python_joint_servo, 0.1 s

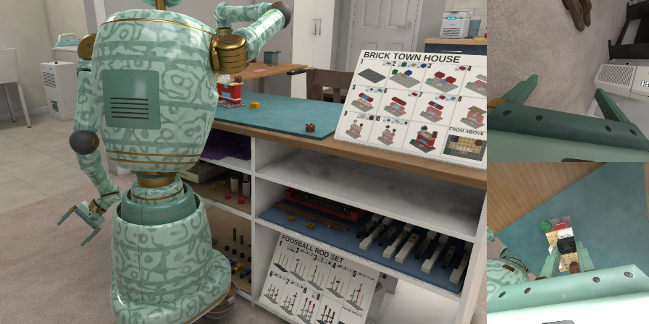R joints 132 26 -100 94 147 -110 51, 539 -106 950, -1 -1 -100, 77 -64 0, 30. L joints -15 0 3 63 114 81 17, 18 392 361, -43 63 -64, -4 70 72, 110. Torso joints 161. Base. Camera -1089 -561 1148, 91 21 -36, 22 -97 -1
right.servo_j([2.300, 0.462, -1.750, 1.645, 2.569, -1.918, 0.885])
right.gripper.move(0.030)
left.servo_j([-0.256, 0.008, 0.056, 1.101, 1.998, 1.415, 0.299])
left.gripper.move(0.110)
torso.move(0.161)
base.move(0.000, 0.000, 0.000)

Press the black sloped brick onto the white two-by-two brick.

right.servo_j([2.292, 0.446, -1.745, 1.625, 2.561, -1.913, 0.877])
right.gripper.move(0.001)
